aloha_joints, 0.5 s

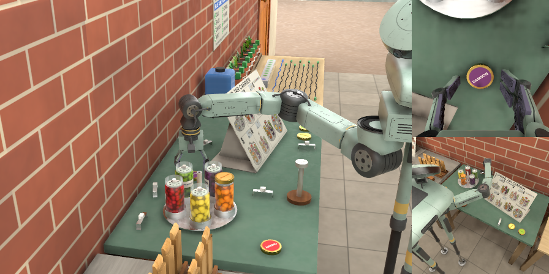R joints 47 99 -89 76 -85 94 -76, 827 -108 33, 2 -7 -100, 97 25 0, 81. Torso joints 617. Base. Camera 423 1407 848, 21 -89 -40, -98 -22 -1
[0.827, 1.735, -1.560, 1.334, -1.480, 1.639, -1.320, 0.68, 0.617, 0.000, 0.000, 0.000]

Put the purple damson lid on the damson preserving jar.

[0.831, 1.718, -1.572, 1.345, -1.493, 1.620, -1.315, 0.59, 0.617, 0.000, 0.000, 0.000]
